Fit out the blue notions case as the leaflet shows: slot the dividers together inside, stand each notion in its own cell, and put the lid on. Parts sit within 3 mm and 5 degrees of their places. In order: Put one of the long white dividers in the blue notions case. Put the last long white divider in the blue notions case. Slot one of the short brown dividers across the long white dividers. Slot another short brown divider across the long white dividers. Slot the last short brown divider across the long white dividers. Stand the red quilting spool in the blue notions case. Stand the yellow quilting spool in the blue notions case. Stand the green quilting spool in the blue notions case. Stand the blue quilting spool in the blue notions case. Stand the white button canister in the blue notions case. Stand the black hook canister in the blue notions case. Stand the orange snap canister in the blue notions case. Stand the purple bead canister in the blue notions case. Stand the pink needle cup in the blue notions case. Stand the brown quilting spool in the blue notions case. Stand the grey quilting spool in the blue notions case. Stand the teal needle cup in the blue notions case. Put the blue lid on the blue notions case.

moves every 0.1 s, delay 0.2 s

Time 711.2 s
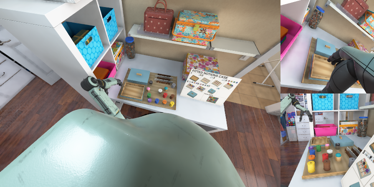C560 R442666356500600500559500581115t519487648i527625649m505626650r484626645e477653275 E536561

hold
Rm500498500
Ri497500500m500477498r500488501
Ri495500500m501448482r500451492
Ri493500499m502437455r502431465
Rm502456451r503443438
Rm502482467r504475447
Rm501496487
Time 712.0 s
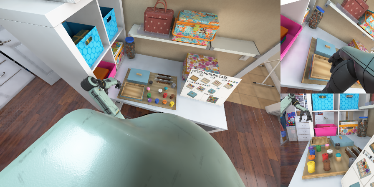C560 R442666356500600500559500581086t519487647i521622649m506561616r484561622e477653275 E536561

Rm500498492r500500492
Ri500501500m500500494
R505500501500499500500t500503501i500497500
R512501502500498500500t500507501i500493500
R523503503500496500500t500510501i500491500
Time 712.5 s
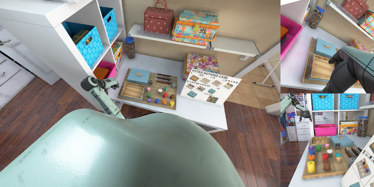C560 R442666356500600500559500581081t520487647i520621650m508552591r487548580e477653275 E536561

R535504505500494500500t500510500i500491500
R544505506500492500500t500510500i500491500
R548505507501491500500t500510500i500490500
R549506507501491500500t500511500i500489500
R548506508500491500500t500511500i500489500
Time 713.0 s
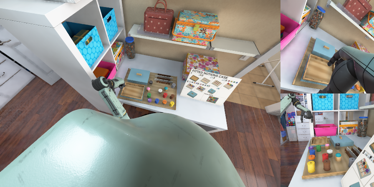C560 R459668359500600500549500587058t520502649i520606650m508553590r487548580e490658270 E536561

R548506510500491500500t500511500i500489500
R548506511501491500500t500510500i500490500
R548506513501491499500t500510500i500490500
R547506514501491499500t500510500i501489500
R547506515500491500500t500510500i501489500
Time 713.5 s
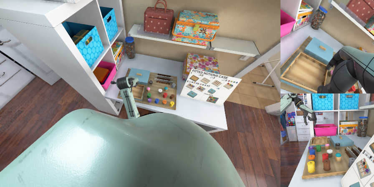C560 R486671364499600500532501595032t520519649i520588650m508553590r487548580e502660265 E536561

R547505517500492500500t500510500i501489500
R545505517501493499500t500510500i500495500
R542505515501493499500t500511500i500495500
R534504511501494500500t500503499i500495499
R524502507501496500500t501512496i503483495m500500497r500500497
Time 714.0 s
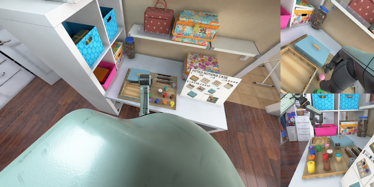C560 R512674373500600499516501599010t520535649i521574650m508553590r487548580e509660269 E536561

R513501504500498499500t500502500i500499500m500500501r499500500
Rt500501500i500501500m500500501r500500501
Rt501508498i501494498m500500498r500500498
Rt499499501i499503501m500499500r500500501
R500500500t500501500i500501500m500499500r500500501
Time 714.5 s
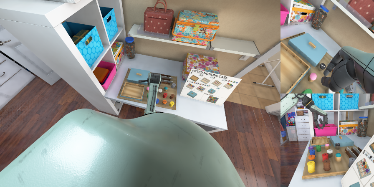C560 R521675376500600500511500599000t520542648i522567649m508553590r486548580e511659271 E536561

Rt499496502i499507502m500500502 B505500501
B516500504
B530500508
B540500510
B543500511
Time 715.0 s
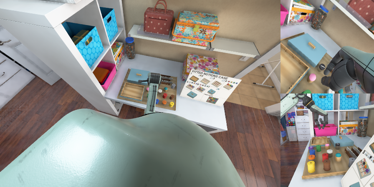C560 R521675377500600500511500599000t519542649i522570650m508552590r487548580e513659274 E536561

B539500511
B529500509
B515500505
hold
hold
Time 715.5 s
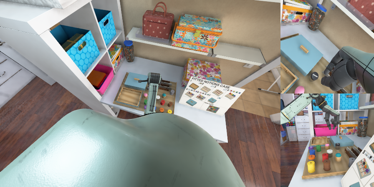C560 R521676376500600499511501599001t519542649i522570650m508552590r487548580e510659270 E536561

hold
hold
hold
hold
hold
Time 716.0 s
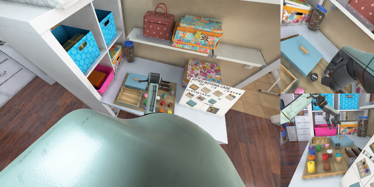C560 R521675376500600500511500599001t519542649i522570650m508552590r487548580e511659271 E536561

hold
E497489
E492467
E487446
E486442
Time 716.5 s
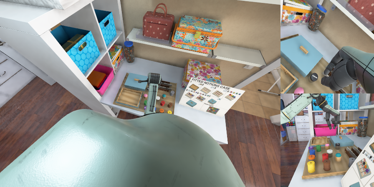C559 R520676376500600500510500599001t519542649i522570650m508552590r487548580e511659271 E536559

E490459
hold
hold
hold
hold
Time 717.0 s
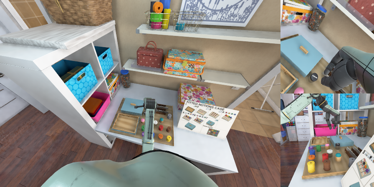C546 R512680373500600500505500600001t519542649i522570650m508552590r487548580e509663268 E533546

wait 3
R500499500
Re500506504
Re501511507
Re501514509
Re501514510
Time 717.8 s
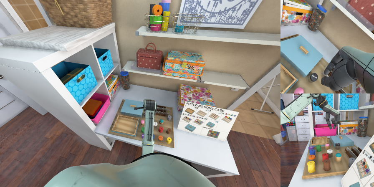C546 R512678373500600500505500600001t519542649i522570650m508552590r487548580e509664269 E533546

Re501514510
Re501512510
R500501500e501510508
Re501507505
hold
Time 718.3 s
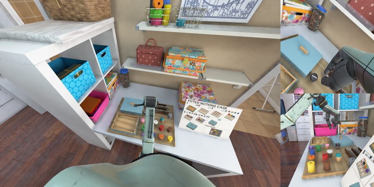C546 R512669373500600500505500600001t519542649i522570650m508552590r487548580e509662274 E533546

hold
hold
hold
R505505504500501500500
R512510508500503500500
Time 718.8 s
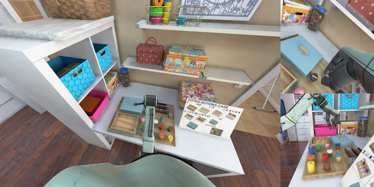C546 R512667373500600500505500600001t519542649i522570650m508552590r487548580e509661275 E533546

R521516514500504500500
R528521519500505500500
R533525522500507500500
R535526522501507500500
R537526521501507500500
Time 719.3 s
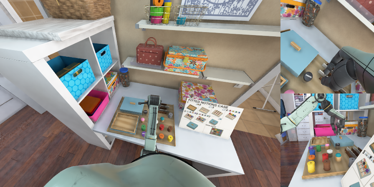C546 R525677382500600499513501599001t519542649i522570650m508552590r487548580e513660277 E533546

R538526519501507499500
R537525517501507499500
R535523515501507499500
R527516511502505499500
R517511507501503499500
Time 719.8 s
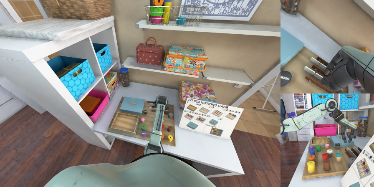C546 R545691392499600499526502597001t519542649i522570650m508552590r487548580e519657283 E533546

R508505503
hold
hold
R500500500
R500501500501500500500
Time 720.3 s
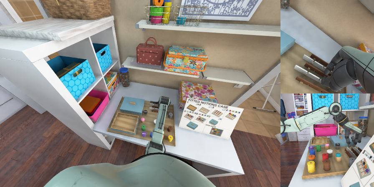C546 R549694394500600499528501596001t519542649i522570650m508552590r487548580e520657284 E533546

R501507501502501500500
R502513502504501499500
R502516503505501499500
R502516502505501499500
R501518501
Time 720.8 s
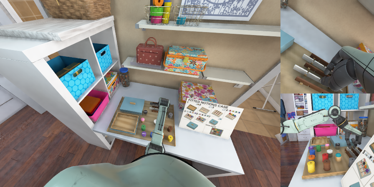C546 R550699395501600504530496595001t519542649i522570650m508552590r487548580e519658281 E533546

R500518500
R500515500
R500511500t500503500i500499500
R500506499t500507500i500496501
R500503500i500496500
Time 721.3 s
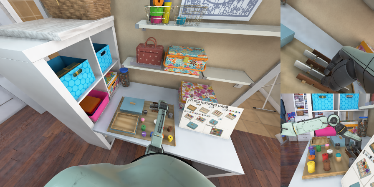C546 R550707395501600507530493595000t519542649i522570650m508552590r487548580e519659280 E533546

R500501500t500506500i501494500
Rt500502499i500496499
Rt501504498i501495498m500500497r500500498
Rm500500496r500500497
Rm500500496r500500496
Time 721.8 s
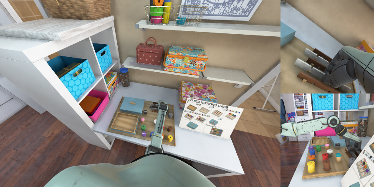C546 R550708395502600507530493595000t519547649i522566651m508552589r487548579e519659279 E533546

Ri500497499m500500497
hold
Rt500503499r500501499
R500499500
R500492500
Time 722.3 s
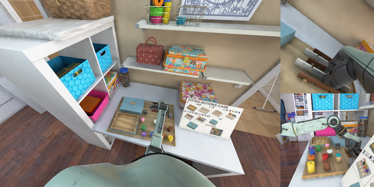C546 R550708395502600507530493595000t520547649i522566650m508552584r487549575e519659279 E533546

R499483500
R496475499
R491472497
R481475493500500499500
R470480489
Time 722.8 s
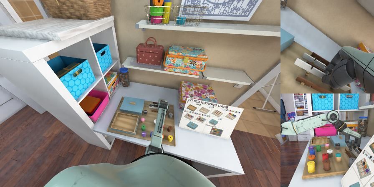C546 R548698394502600507530493595000t519547649i522566650m508552584r487549575e518659279 E533546

R461486486
R456492484
R452497482500499499500
R450500482
R449501481
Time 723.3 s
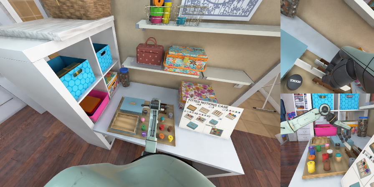C546 R527691386504600508530491595000t519547649i522566650m508552584r487549575e510663270 E533546

R449501481500500500500
R449500482500500499500
R449500482
R449500481
R450501481500499500500
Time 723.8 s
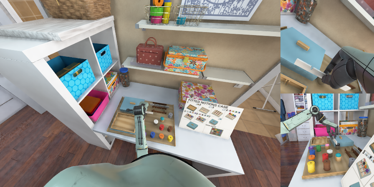C546 R499691376506599509530490595000t519547649i522566650m508552584r487549575e503665261 E533546

R451501482500499499500
R454501483
R457502485499500500500
R463504487
R474507491
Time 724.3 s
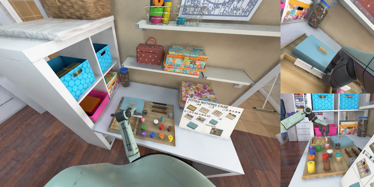C546 R473692366507599509529489595000t519547649i522566650m508552584r487549575e499666257 E533546

R484509495
R493507497500499500500
hold
hold
hold
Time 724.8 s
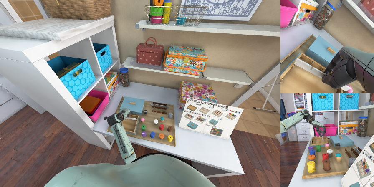C546 R465695363508599509529489595000t519547649i522566650m508552584r487549575e497666257 E533546

R501503502499502500500
R501506502498503500500
R501507501
R500506501
R500503501
